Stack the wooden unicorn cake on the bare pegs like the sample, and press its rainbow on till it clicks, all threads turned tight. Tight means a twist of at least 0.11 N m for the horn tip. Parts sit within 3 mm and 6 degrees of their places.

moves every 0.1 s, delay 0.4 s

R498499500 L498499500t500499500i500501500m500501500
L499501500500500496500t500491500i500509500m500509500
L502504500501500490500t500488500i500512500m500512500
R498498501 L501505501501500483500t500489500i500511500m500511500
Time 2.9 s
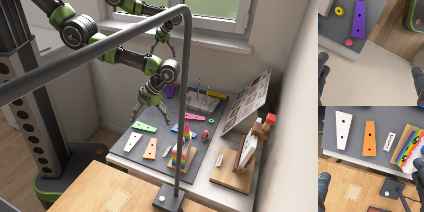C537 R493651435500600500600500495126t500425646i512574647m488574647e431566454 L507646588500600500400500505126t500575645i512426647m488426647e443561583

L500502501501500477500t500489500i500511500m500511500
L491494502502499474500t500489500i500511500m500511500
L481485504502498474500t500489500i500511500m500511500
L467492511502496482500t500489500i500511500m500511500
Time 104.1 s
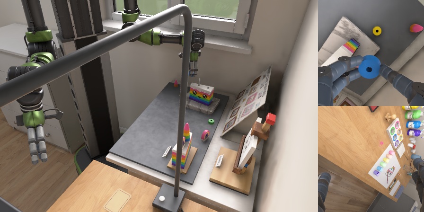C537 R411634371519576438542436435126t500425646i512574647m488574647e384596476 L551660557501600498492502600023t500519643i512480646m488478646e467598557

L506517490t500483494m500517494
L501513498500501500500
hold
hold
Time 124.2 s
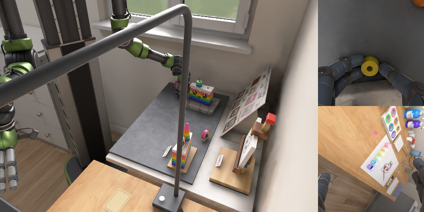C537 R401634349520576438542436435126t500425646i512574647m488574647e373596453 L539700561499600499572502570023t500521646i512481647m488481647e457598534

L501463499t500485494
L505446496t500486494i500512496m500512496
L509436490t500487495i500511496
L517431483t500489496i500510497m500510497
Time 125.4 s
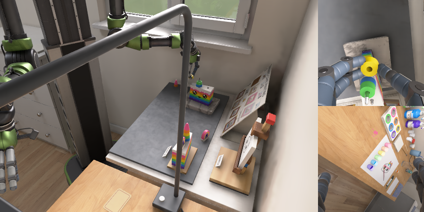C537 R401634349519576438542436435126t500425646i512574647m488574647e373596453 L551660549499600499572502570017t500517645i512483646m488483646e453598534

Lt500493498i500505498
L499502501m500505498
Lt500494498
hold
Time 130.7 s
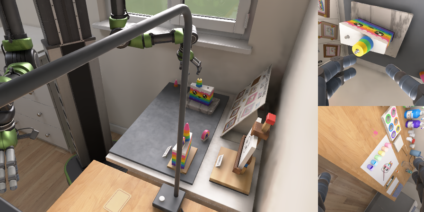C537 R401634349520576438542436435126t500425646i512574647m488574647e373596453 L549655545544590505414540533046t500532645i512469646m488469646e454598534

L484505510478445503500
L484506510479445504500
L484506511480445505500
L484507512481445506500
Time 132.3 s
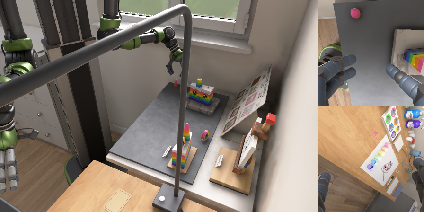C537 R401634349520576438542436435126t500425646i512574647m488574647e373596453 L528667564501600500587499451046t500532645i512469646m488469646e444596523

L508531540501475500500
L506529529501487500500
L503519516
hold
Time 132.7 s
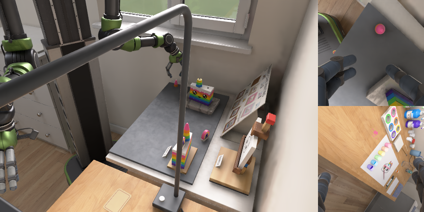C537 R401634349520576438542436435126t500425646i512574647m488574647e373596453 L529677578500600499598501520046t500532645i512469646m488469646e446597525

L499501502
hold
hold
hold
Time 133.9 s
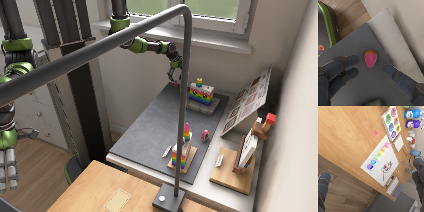C537 R401634349520576438542436435126t500425646i512574647m488574647e373596453 L531692590500600500591500542038t500528645i512473646m488473646e456598532

L499504500t500499500i500502500m500502500
Lt500491497i500507498m500507498
Lt500506503i500497502m500497502
Lt500504502
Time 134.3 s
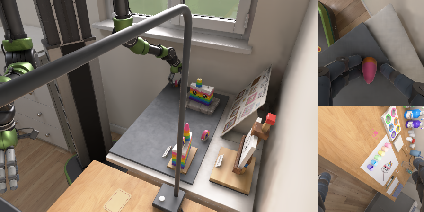C537 R401634349519576438542436435126t500425646i512574647m488574647e373596453 L531700590500600500591500542030t500523645i512477646m488477646e460598535

Lt500506502
Lt500497501i500502501m500503501
Lt500495500i500504500m500505500
Li500505500
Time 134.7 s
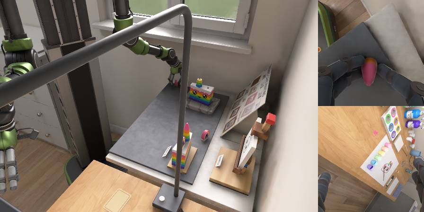C537 R401634349520576438542436435126t500425646i512574647m488574647e373596453 L531701590500600500591500542020t500519644i512481645m488481646e460598536

Lt500493497i500506498m500506498
Lt500484493i500513495m500513495
L499498501i500511496
L500495500i500512496
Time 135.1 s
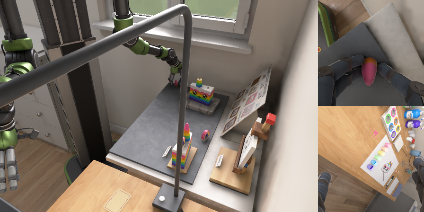C537 R401634349520576438542436435126t500425646i512574647m488574647e373596453 L531701590500600500591500542019t500518646i512482647m488482647e460598536

L503482494500502500500t500485494i500513495m500513495
L508468486500505500500
L516457471500510500500
L523452459500514500500t500486494
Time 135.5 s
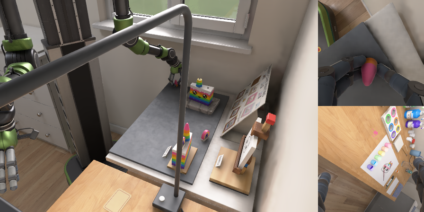C537 R401634349519576438542436435126t500425646i512574647m488574647e373596453 L531700590500600500591500542013t500515644i512484646m488485646e460598536

L527449451500516500500
L528448449499517500500
L529448449499517500500
L530448448499517500500
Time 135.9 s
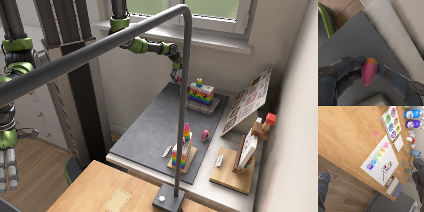C537 R401634349519576438542436435126t500425646i512574647m488574647e373596453 L535689583500600500594500535013t500515644i512484646m488485646e456598532

L530448448499517500500
L530449448499517500500
L529455451499516500500t500487495
L526466456499514500500
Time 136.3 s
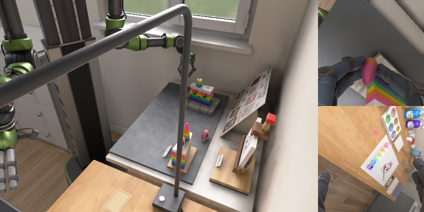C537 R401634349519576438542436435126t500425646i512574647m488574647e373596453 L546670565500600501599500514013t500515644i512484646m488485646e450598530

L519490468499511500500
L510511481499508500500
L504516493
L500509498499502500500
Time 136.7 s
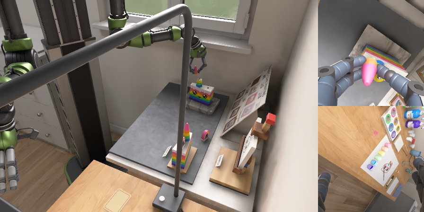C537 R401634349519576438542436435126t500425646i512574647m488574647e373596453 L556653546500600501600500494013t500515644i512484646m488485646e453598533

Lt500488495i500512496m500512496
L499500501
hold
L500500501i500511496m500511496
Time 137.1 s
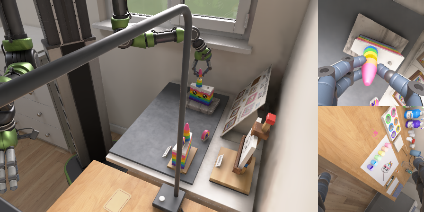C537 R401634349519576438542436435126t500425646i512574647m488574647e373596453 L560655539500600501599501485013t500515644i512484646m488485646e457598534

L500501500500500501500t500489496
L501502500500500502500i500510496
L501504500500500503500m500510496
L500506501t500490496
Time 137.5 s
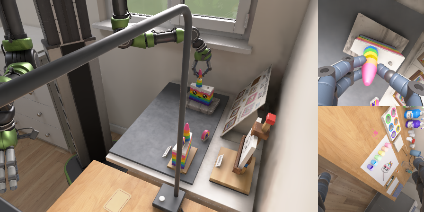C537 R401634349520576438542436435126t500425646i512574647m488574647e373596453 L560655539500600500599500485013t500515644i512485646m488485646e457598534

L500507501
L499507501i500509497
L499505500
L499504501
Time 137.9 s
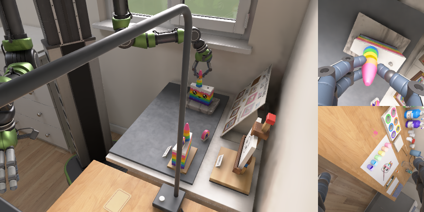C537 R401634349520576438542436435126t500425646i512574647m488574647e373596453 L561656539497600500599503484013t500515644i512485646m488485646e459598534

Lt500489496i500510496
L500501501
hold
hold
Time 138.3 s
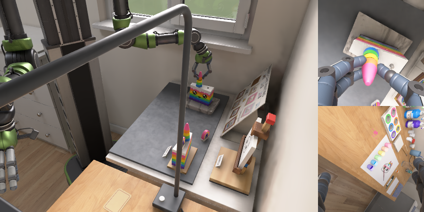C537 R401634349520576438542436435126t500425646i512574647m488574647e373596453 L561659539496600500599504485014t500515644i512484646m488485646e459598534

L500500500501513502500
L500500500502527504500
L500500499503544506500
L500499499504555507500
L499498498506562507500
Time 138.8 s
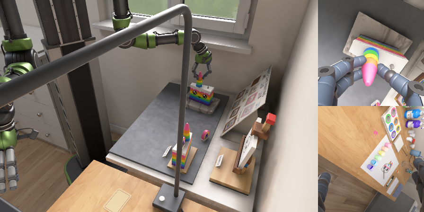C537 R401634349520576438542436435126t500425646i512574647m488574647e373596453 L561659539496600500599504484013t500515644i512485646m488485646e459598534

L498498498507565506500
L497498498508566504500
L497497499509566503500t500489496i500511496m500511496
L496497499510565501500
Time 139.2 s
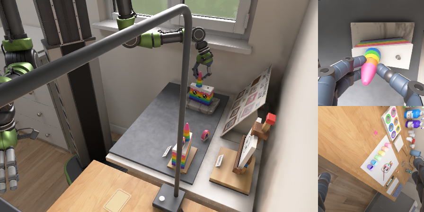C537 R401634349520576438542436435126t500425646i512574647m488574647e373596453 L560659539491599509575512435013t500515644i512485646m488485646e465598535

L496496500510565499500
L495496501510565496500
L495495502509565495500t500491497
L495495503508565493500t500492497i500510495m500511495
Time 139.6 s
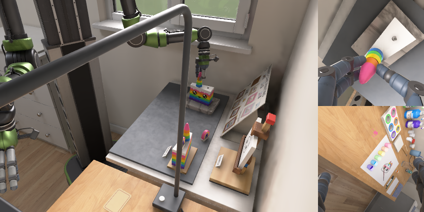C537 R401634349519576438542436435126t500425646i512574647m488574647e373596453 L560659538500597524502524403013t500515644i512484646m488485646e473597535

L496495504506565493500t500493498m500510495
L496495505503565495500i500510496m500509496
L497497506502565498500t500489496m500510495
L499498506501565499500t500486495i500510496m500511495
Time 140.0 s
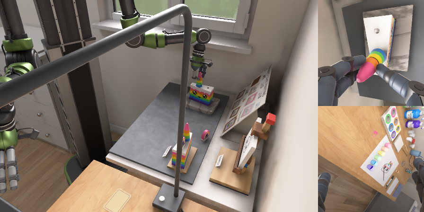C537 R401634349519576438542436435126t500425646i512574647m488574647e373596454 L559659538526594524433535434014t500515644i512484647m488484647e470598535

L500499506501565500500t500487495m500510496
L501498506501566500500
L502498506501566499500
L503498505500565499500
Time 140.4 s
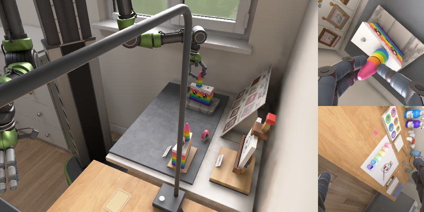C537 R401634349519576438542436435126t500425646i512574647m488574647e373596454 L559658539541591498409541504015t500517645i512485646m488485646e466598535

L504498504500565499500
L505498503501565499500
L505498502501566499500
L505498501501565499500
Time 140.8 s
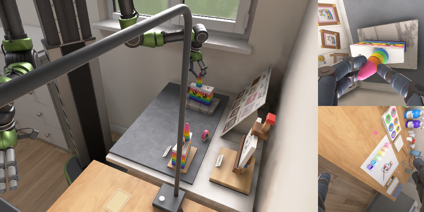C537 R401634349520576438542436435126t500425646i512574647m488574647e373596454 L559658540526591468441541570015t500517645i512485646m488485646e469598535

L505498500500565499500t500489497
L505498498500565499500
L504498497500564499500
L503498497499555500500t500491497i500510496m500510496
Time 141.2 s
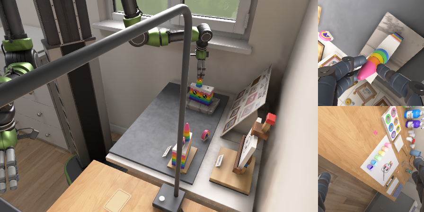C537 R401634349520576438542436435126t500425646i512574647m488574647e373596454 L560658541495591460511541591014t500516645i512484646m488485646e475597536

L502498498499544500500t500493498i500508497m500509497
L501498499499526499500t500495498i500507497m500508497
L501498500499512499500t500496499i500506498m500507497
Lt500497499i500505498m500506497
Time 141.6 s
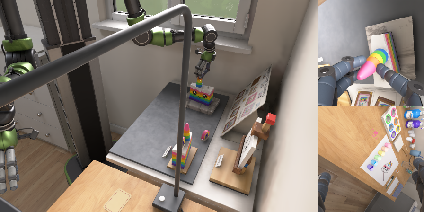C537 R401634349519576438542436435126t500425646i512574647m488574647e373596454 L561658540468592476573540555014t500516645i512484646m488484647e480596536

hold
Lt500498499
Li500504498m500505498
Lt500499500i500502500m500502500
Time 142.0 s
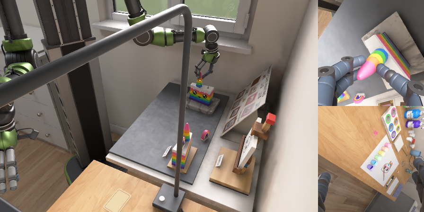C537 R401634349519576438542436435126t500425646i512574647m488574647e373596454 L561658540462592487587540530015t500516645i512483646m488483647e481595536

Lt500501500i500499500m500499500
L499498501499495500500t500502500i500498500m500498500
L499499501499488500500t500504500i500497499m500497499
L497500502499469500500t500505500i500496499m500497499
L496500503499451501500t500506500i500495500m500496499
L494500504500439501500i500497500m500497500
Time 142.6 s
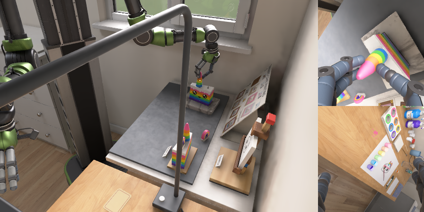C537 R401634349520576438542436435126t500425646i512574647m488574647e373596454 L562657540462592487587540530018t500516645i512482647m488481647e481595536

L494499503500435500500m500499500
L494499502500434500500
L494499501500434500500
L493500500500434500500
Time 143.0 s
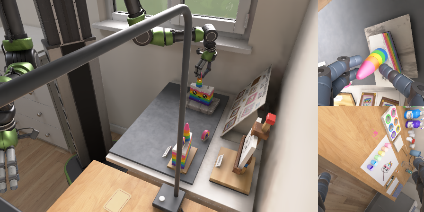C537 R401634349520576438542436436126t500425646i512574647m488574647e373596454 L561657541471591471566541563028t500522645i512478646m488477646e480596536

L494500500500434500500
L494500498500434500500
L495500497499434500500
L496499497499434500500
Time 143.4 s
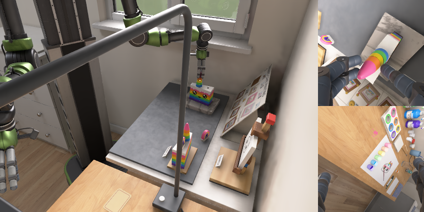C537 R401634349519576438542436435126t500425646i512574647m488574647e373596453 L560657541501591459498541591030t500524645i512477646m488477647e475597536

L496500497499434501500
L498499496500434501500
L499500496500434501500
L500499496499434500500
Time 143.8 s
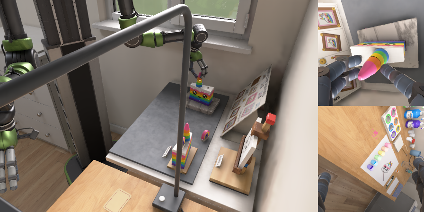C537 R401634349519576438542436435126t500425646i512574647m488574647e373596453 L559657540532591473432541560030t500524645i512477646m488477647e468598535

L500499496499433500500
L501499496499433500500
L502500497499433500500
L504500498499434500500
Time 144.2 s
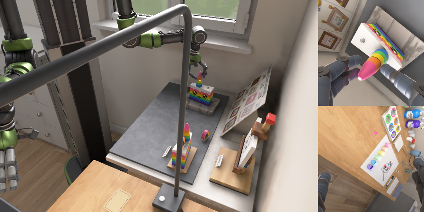C537 R401634349519576438542436435126t500425646i512574647m488574647e373596453 L559657539541591505409541490030t500524645i512477646m488477647e466598535

L504499499499434500500
L504499499499434500500
L504499500500434500500
L504499501500434500500
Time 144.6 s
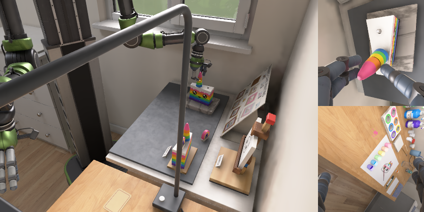C537 R401634349520576438542436435126t500425646i512574647m488574647e373596453 L559657538524591533447541426030t500524645i512477646m488477647e468598534

L504499503500434500500
L504499504499434499500
L503500504499436499500
L502499504500444499500
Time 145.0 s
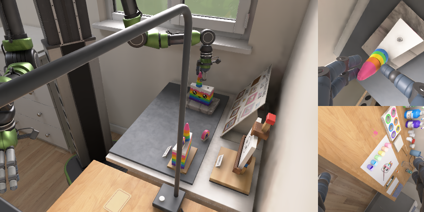C537 R401634349520576438542436435126t500425646i512574647m488574647e373596453 L561657538491591540519541411030t500524645i512477646m488477647e475597534

L500499503500456500500
L499499502500473500500
hold
hold
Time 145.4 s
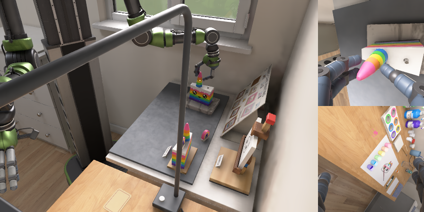C537 R401634349519576438542436435126t500425646i512574647m488574647e373596454 L562657539465591521578541453030t500524645i512477646m488477647e480596534

hold
hold
hold
hold
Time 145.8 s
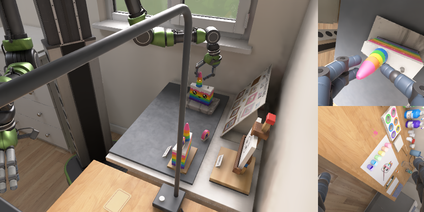C537 R401634349519576438542436435126t500425646i512574647m488574647e373596454 L562657539460591509589541480030t500524645i512477646m488477647e482595535

L498499501
hold
hold
L499499500
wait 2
Lt500496500i500504500m500505500
hold
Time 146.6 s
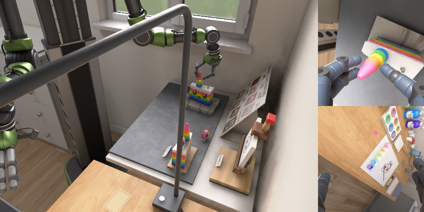C537 R401634349519576438542436435126t500425646i512574647m488574647e373596453 L561657539460591509589541480030t500524645i512477646m488477647e481595535

Lt500496500i500504500m500505500
Lt500496500i500504500m500504500
Li500501500
Lt500487495i500510497m500510496
Lt500478489i500517493m500518492
Lt500483492i500514495m500515494
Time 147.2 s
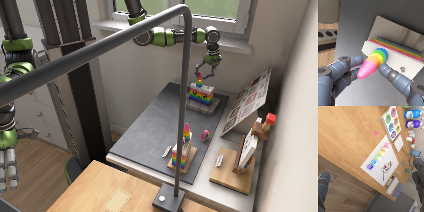C537 R401634349519576438542436435126t500425646i512574647m488574647e373596453 L561657539460591509589541479023t500520645i512480646m488481647e481595535

L499499500500507500500i500514495
L498499499500519500500t500489496i500511496m500512496
L498499498500534500500t500488496
L497499497500549500500
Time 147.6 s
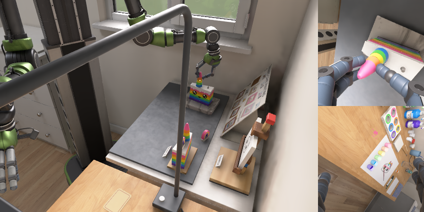C537 R401634349519576438542436435126t500425646i512574647m488574647e373596453 L561657539460591509589541479014t500515644i512483646m488484646e481595535

L495499496500558500500
L494499497500563500500t500486495i500512496m500512496
L494499498500564500500t500488495i500510496m500511496
L493499499500565500500
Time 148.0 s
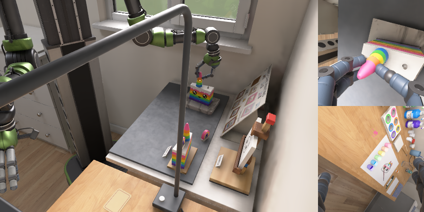C537 R401634349519576438542436435126t500425646i512574647m488574647e373596453 L561657539463591517583541462013t500515644i512484646m488485646e481596535

L493500500500565500500t500490496i500508497m500509497
L493500501500564500500
L494499502500564500500i500510497
L494499503500564501500t500492497i500508497m500508497
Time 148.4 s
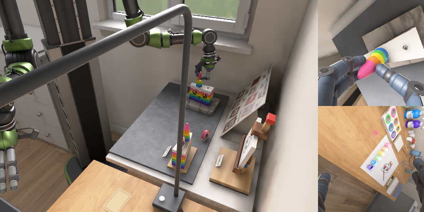C537 R401634349519576438542436435126t500425646i512574647m488574647e373596454 L560657538485591538534541415013t500515644i512484646m488485646e476597534

L495500504500564501500t500491497i500509497m500509497
L496500505501564500500t500490496i500510496m500510496
L497499505501565500500
L498499506501565500500
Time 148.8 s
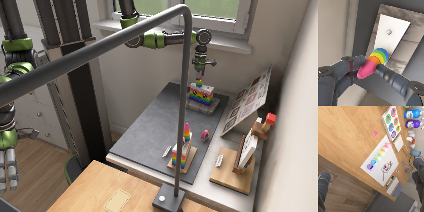C537 R401634349519576438542436435126t500425646i512574647m488574647e373596454 L559657538518591537462541417014t500515644i512484646m488485646e469598534

L499500506500564500500i500509497m500509497
L500500506500564500500
L501499505501565500500
L502500505501565500500
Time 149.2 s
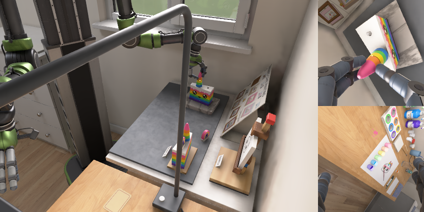C537 R401634349520576438542436435126t500425646i512574647m488574647e373596453 L558657539539591513414541471013t500515644i512484646m488485646e465598534

L503500504501565500500
L503499503501565500500t500491497
L504499502501565500500
L504500501500564500500
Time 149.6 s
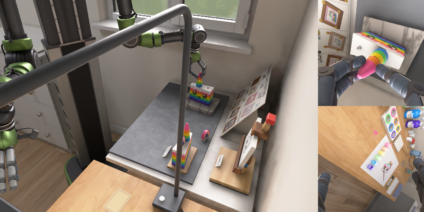C537 R401634349520576438542436435126t500425646i512574647m488574647e373596453 L558657540537591480419541542014t500515644i512484646m488485646e467598535

L504500501500564500500t500491497
L504500499500564499500t500492497m500508497
L504499498500565499500i500508497
L503499497500565499500
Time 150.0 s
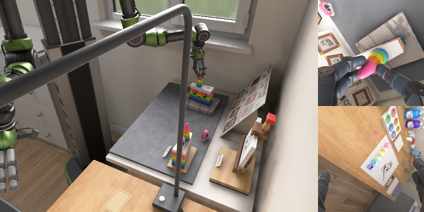C537 R401634349520576438542436436126t500425646i512574647m488574647e373596453 L560657541511591461476541588014t500515644i512484646m488485646e472597536

L502500497500559499500
L501500497500549499500t500494498i500507497m500507497
L500500498500534499500t500495499i500506498m500506498
L500500500500518500500
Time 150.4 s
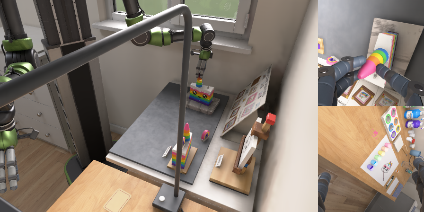C537 R401634349520576438542436436126t500425646i512574647m488574647e373596453 L561657541479591465547541578014t500515644i512484646m488485646e478596537

Lt500494498i500507498m500507498
Lt500492497i500508497m500508497
L499500501
hold
